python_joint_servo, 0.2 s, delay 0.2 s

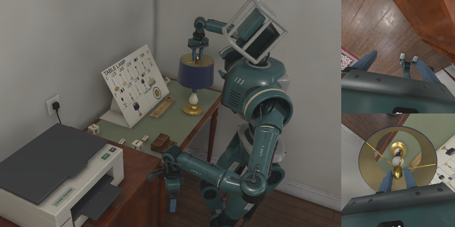R joints 85 129 -74 113 98 -100 -124, 152 -577 1078, -1 0 -100, 95 32 -1, 31. L joints 43 58 -53 107 66 -92 41, 418 302 880, 0 1 -100, 0 -100 -1, 110. Torso joints 434. Base. Camera 586 1262 1885, -13 -83 -54, -99 13 4
right.servo_j([1.483, 2.246, -1.287, 1.971, 1.703, -1.752, -2.156])
right.gripper.move(0.031)
left.servo_j([0.750, 1.012, -0.929, 1.870, 1.159, -1.605, 0.716])
left.gripper.move(0.110)
torso.move(0.434)
base.move(0.000, 0.000, 0.000)

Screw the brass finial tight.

right.servo_j([1.486, 2.246, -1.288, 1.972, 1.701, -1.753, -2.353])
right.gripper.move(0.018)
left.servo_j([0.750, 1.011, -0.929, 1.869, 1.158, -1.605, 0.715])
